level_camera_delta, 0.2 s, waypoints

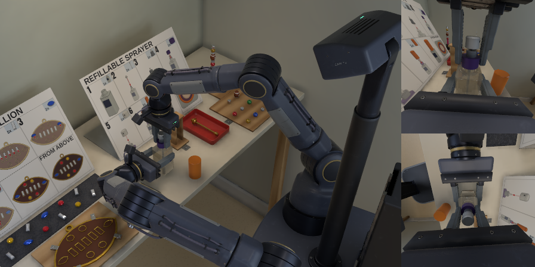R -120 1089 1156, 0 100 0, -79 0 61, 32. L -116 1143 1161, 64 14 75, 76 0 -65, 49. Base. Camera 1214, 0 67 74, 100 0 0

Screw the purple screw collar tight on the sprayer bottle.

R500501499500556500469 L500500500500500500491 B500500500
